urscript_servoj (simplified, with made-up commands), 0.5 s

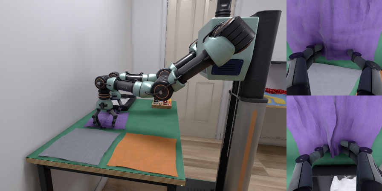R joints 46 -14 46 -10 -91 5, 635 -100 17, 3 0 -100, 100 8 3, 33, tips 0 -25 145, 12 23 147, -12 28 147. L joints 42 -15 53 -11 -95 13, 616 94 17, 1 0 -100, -100 -7 -1, 68, tips 0 45 146, 12 -39 147, -12 -42 147. Torso joints 669. Base. Camera 277 850 386, 16 -96 -24, -98 -17 2
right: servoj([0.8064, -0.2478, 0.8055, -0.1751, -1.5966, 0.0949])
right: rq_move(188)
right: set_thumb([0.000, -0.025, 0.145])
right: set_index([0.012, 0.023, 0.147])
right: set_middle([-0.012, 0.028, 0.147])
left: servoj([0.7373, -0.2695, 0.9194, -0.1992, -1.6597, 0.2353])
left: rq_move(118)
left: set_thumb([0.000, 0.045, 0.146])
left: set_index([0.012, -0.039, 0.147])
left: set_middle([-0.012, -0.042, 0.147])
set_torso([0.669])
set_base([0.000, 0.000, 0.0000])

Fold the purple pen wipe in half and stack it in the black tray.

right: servoj([0.8022, -0.2467, 0.7995, -0.1736, -1.5933, 0.0956])
right: rq_move(254)
right: set_thumb([0.000, -0.004, 0.138])
right: set_index([0.012, 0.006, 0.142])
right: set_middle([-0.012, 0.005, 0.142])
left: servoj([0.7295, -0.2694, 0.9229, -0.2012, -1.6551, 0.2341])
left: rq_move(151)
left: set_thumb([0.000, 0.035, 0.144])
left: set_index([0.012, -0.025, 0.145])
left: set_middle([-0.012, -0.030, 0.145])
set_base([0.000, 0.000, 0.0001])
